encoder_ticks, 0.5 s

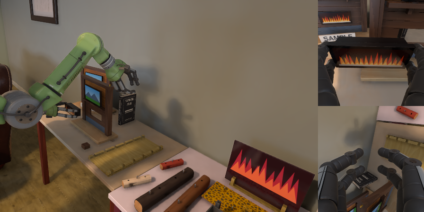R joints -6 -20 79 75 136 107 -42, 611 -190 381, 73 -10 -68, -68 -22 -70, 24, tips 18 -20 146, 18 20 147, -18 20 147, -18 -20 147. L joints 30 -18 19 76 98 -35 4, 567 336 97, 98 -1 -20, -1 -100 0, 126, tips 19 77 144, 18 -76 145, -18 -76 145, -18 76 145. Torso joints 641. Base. Camera 39 -853 627, 71 61 -35, 68 -72 11
1985,1819,2949,2905,3596,3263,1565,24,18,-20,146,18,20,147,-18,20,147,-18,-20,147,2395,1847,2261,2915,3162,1647,2089,126,19,77,144,18,-76,145,-18,-76,145,-18,76,145,641,0,0,2048

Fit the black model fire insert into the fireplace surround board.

1978,1819,2951,2905,3589,3265,1567,24,18,-20,146,18,20,147,-18,20,147,-18,-20,147,2400,1851,2259,2912,3167,1642,2088,122,19,58,150,18,-43,152,-18,-40,152,-18,38,152,641,14,-113,2048
